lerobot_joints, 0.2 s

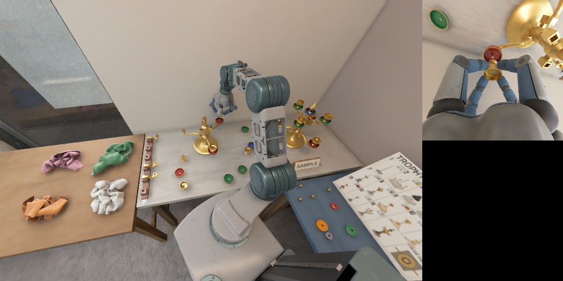R joints 83 -65 30 81 -6 57 -55, 557 -299 976, 21 -1 -98, 72 68 15, 33, tips 0 -26 157, 26 0 157, 0 27 157, -26 0 157. Torso joints 583. Base. Head -33 51. Camera 4 122 1550, 53 -34 -77, -54 -84 0
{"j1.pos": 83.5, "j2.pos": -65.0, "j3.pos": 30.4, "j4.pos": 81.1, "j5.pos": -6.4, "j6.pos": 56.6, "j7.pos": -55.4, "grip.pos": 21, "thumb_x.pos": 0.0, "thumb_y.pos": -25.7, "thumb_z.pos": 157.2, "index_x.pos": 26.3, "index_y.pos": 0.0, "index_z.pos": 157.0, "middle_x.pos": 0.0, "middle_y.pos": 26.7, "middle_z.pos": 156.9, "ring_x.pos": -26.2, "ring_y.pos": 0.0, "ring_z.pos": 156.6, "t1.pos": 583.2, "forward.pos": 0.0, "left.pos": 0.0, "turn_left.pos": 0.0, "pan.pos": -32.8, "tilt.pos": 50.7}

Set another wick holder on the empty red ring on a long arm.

{"j1.pos": 84.9, "j2.pos": -65.7, "j3.pos": 32.8, "j4.pos": 79.9, "j5.pos": -8.1, "j6.pos": 56.2, "j7.pos": -54.8, "grip.pos": 11, "thumb_x.pos": 0.0, "thumb_y.pos": -13.7, "thumb_z.pos": 151.9, "index_x.pos": 8.8, "index_y.pos": 0.0, "index_z.pos": 148.9, "middle_x.pos": 0.0, "middle_y.pos": 9.0, "middle_z.pos": 148.7, "ring_x.pos": -9.6, "ring_y.pos": 0.0, "ring_z.pos": 149.3, "t1.pos": 582.2, "forward.pos": 0.3, "left.pos": 0.0, "turn_left.pos": 0.0, "pan.pos": -32.8, "tilt.pos": 50.7}
